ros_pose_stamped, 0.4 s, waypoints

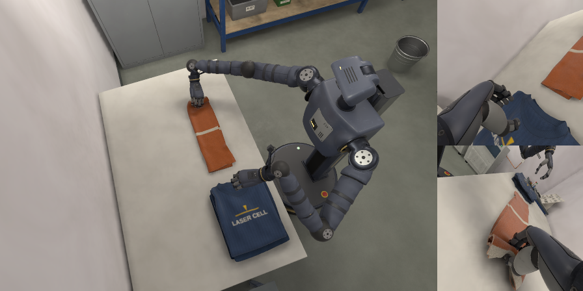R 572 -488 817, 21 11 -97, 1 99 12, 5, tips 16 42 121, 21 62 124, 3 62 124, -13 58 122, -27 61 110. L 543 96 982, 17 -6 -98, -93 31 -18, 39, tips 15 -20 124, 21 -74 125, 4 -74 125, -13 -74 122, -28 -77 109. Base. Camera 731 415 2113, -12 -42 -90, -94 35 -4
right_pose: {position: {x: 0.5718, y: -0.4880, z: 0.8167}, orientation: {x: 0.010, y: 0.993, z: 0.057, w: 0.106}}
right_gripper: {position: 0.0053}
right_thumb: {thumb_x: 0.0155, thumb_y: 0.0417, thumb_z: 0.1208}
right_index: {index_x: 0.0206, index_y: 0.0622, index_z: 0.1244}
right_middle: {middle_x: 0.0034, middle_y: 0.0618, middle_z: 0.1243}
right_ring: {ring_x: -0.0126, ring_y: 0.0585, ring_z: 0.1216}
right_little: {little_x: -0.0273, little_y: 0.0607, little_z: 0.1096}
left_pose: {position: {x: 0.5426, y: 0.0959, z: 0.9824}, orientation: {x: -0.581, y: 0.809, z: -0.076, w: 0.051}}
left_gripper: {position: 0.0393}
left_thumb: {thumb_x: 0.0146, thumb_y: -0.0199, thumb_z: 0.1244}
left_index: {index_x: 0.0208, index_y: -0.0742, index_z: 0.1255}
left_middle: {middle_x: 0.0036, middle_y: -0.0743, middle_z: 0.1253}
left_ring: {ring_x: -0.0126, ring_y: -0.0744, ring_z: 0.1219}
left_little: {little_x: -0.0278, little_y: -0.0769, little_z: 0.1094}
base: {forward: 0.0000, left: 0.0000, turn_left: 0.000}

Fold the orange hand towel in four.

right_pose: {position: {x: 0.5722, y: -0.4841, z: 0.8129}, orientation: {x: 0.010, y: 0.993, z: 0.056, w: 0.105}}
right_gripper: {position: 0.0000}
right_thumb: {thumb_x: 0.0194, thumb_y: 0.0673, thumb_z: 0.1075}
right_index: {index_x: 0.0203, index_y: 0.0426, index_z: 0.1172}
right_middle: {middle_x: 0.0044, middle_y: 0.0521, middle_z: 0.1210}
right_ring: {ring_x: -0.0126, ring_y: 0.0567, ring_z: 0.1216}
right_little: {little_x: -0.0276, little_y: 0.0591, little_z: 0.1096}
left_pose: {position: {x: 0.5433, y: 0.0955, z: 0.9820}, orientation: {x: -0.581, y: 0.809, z: -0.076, w: 0.051}}
left_gripper: {position: 0.0395}
left_thumb: {thumb_x: 0.0147, thumb_y: -0.0201, thumb_z: 0.1244}
left_index: {index_x: 0.0208, index_y: -0.0735, index_z: 0.1254}
left_middle: {middle_x: 0.0036, middle_y: -0.0744, middle_z: 0.1253}
left_ring: {ring_x: -0.0126, ring_y: -0.0737, ring_z: 0.1219}
left_little: {little_x: -0.0278, little_y: -0.0767, little_z: 0.1094}
base: {forward: 0.0001, left: 0.0000, turn_left: 0.000}
